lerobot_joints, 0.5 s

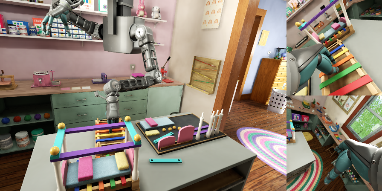R joints 112 15 -91 92 -105 86 -102, 544 49 517, 0 0 -100, 100 0 0, 96, tips 15 -12 123, 21 106 124, 4 106 125, -13 107 122. L joints 5 27 -10 93 -6 -74 66, 529 412 70, 3 0 -100, -63 -77 -2, 3, tips 15 -34 124, 16 -59 126, 7 -44 64, -11 -42 58. Torso joints 605. Base. Camera 1006 909 507, -79 -51 -34, -56 82 6
{"right_j1.pos": 112.0, "right_j2.pos": 15.0, "right_j3.pos": -91.1, "right_j4.pos": 92.4, "right_j5.pos": -104.6, "right_j6.pos": 85.7, "right_j7.pos": -101.9, "right_grip.pos": 100, "right_thumb_x.pos": 14.9, "right_thumb_y.pos": -12.0, "right_thumb_z.pos": 123.1, "right_index_x.pos": 21.1, "right_index_y.pos": 105.6, "right_index_z.pos": 124.2, "right_middle_x.pos": 3.9, "right_middle_y.pos": 106.3, "right_middle_z.pos": 125.3, "right_ring_x.pos": -12.6, "right_ring_y.pos": 106.7, "right_ring_z.pos": 121.6, "left_j1.pos": 5.1, "left_j2.pos": 27.1, "left_j3.pos": -10.3, "left_j4.pos": 93.1, "left_j5.pos": -6.2, "left_j6.pos": -74.3, "left_j7.pos": 65.5, "left_grip.pos": 3, "left_thumb_x.pos": 15.2, "left_thumb_y.pos": -33.5, "left_thumb_z.pos": 124.5, "left_index_x.pos": 15.5, "left_index_y.pos": -59.3, "left_index_z.pos": 126.2, "left_middle_x.pos": 6.8, "left_middle_y.pos": -44.1, "left_middle_z.pos": 64.5, "left_ring_x.pos": -10.6, "left_ring_y.pos": -42.1, "left_ring_z.pos": 57.8, "t1.pos": 604.7, "forward.pos": 0.0, "left.pos": 0.0, "turn_left.pos": 0.0}

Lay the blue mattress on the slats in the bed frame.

{"right_j1.pos": 112.0, "right_j2.pos": 15.0, "right_j3.pos": -91.1, "right_j4.pos": 92.5, "right_j5.pos": -104.6, "right_j6.pos": 85.7, "right_j7.pos": -101.8, "right_grip.pos": 100, "right_thumb_x.pos": 14.9, "right_thumb_y.pos": -12.0, "right_thumb_z.pos": 123.1, "right_index_x.pos": 21.1, "right_index_y.pos": 105.6, "right_index_z.pos": 124.2, "right_middle_x.pos": 3.9, "right_middle_y.pos": 106.3, "right_middle_z.pos": 125.3, "right_ring_x.pos": -12.6, "right_ring_y.pos": 106.7, "right_ring_z.pos": 121.6, "left_j1.pos": 2.3, "left_j2.pos": 30.1, "left_j3.pos": -8.1, "left_j4.pos": 100.1, "left_j5.pos": -2.4, "left_j6.pos": -76.6, "left_j7.pos": 61.5, "left_grip.pos": 21, "left_thumb_x.pos": 15.0, "left_thumb_y.pos": -17.9, "left_thumb_z.pos": 124.5, "left_index_x.pos": 15.1, "left_index_y.pos": -74.5, "left_index_z.pos": 125.2, "left_middle_x.pos": 6.8, "left_middle_y.pos": -43.1, "left_middle_z.pos": 67.6, "left_ring_x.pos": -10.6, "left_ring_y.pos": -40.9, "left_ring_z.pos": 62.5, "t1.pos": 604.7, "forward.pos": 0.0, "left.pos": 0.0, "turn_left.pos": 0.0}
